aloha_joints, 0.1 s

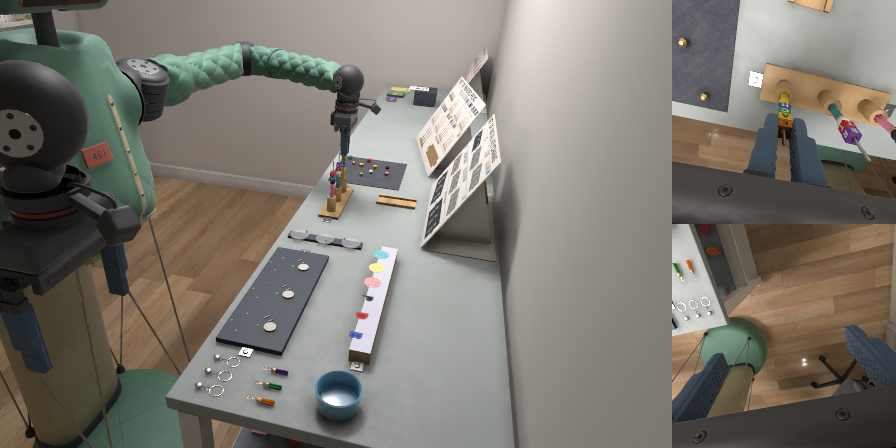R joints 18 109 -5 123 112 -91 30, 508 -538 1191, 0 0 -100, 0 -100 0, 110. L joints 70 87 -67 123 -90 92 36, 562 517 1007, 0 0 -100, -1 -100 0, 12. Torso joints 654. Base. Camera 834 -859 1526, -18 86 -48, 97 23 4
[1.218, 1.523, -1.178, 2.155, -1.565, 1.607, 0.622, 0.11, 0.322, 1.895, -0.096, 2.154, 1.959, -1.593, 0.520, 1.00, 0.654, 0.000, 0.000, 0.000]

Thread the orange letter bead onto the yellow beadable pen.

[1.218, 1.524, -1.177, 2.155, -1.563, 1.608, 0.621, 0.20, 0.322, 1.895, -0.096, 2.154, 1.959, -1.593, 0.520, 1.00, 0.654, 0.000, 0.000, 0.000]
